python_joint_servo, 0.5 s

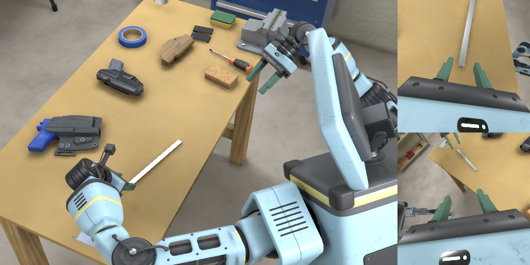R joints 113 6 -44 65 -83 90 -38, 584 64 213, -17 76 -63, 99 14 -9, 60. L joints 47 90 -19 86 -51 70 -73, 479 523 46, 31 -56 -77, -87 -49 0, 48. Torso joints 300. Camera -412 673 1263, 61 -26 -75, -35 -93 4
right.servo_j([1.966, 0.099, -0.775, 1.143, -1.440, 1.567, -0.667])
right.gripper.move(0.060)
left.servo_j([0.826, 1.579, -0.329, 1.497, -0.893, 1.224, -1.282])
left.gripper.move(0.048)
torso.move(0.300)

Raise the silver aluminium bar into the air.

left.servo_j([0.864, 1.462, -0.323, 1.501, -1.024, 1.230, -1.225])
left.gripper.move(0.035)
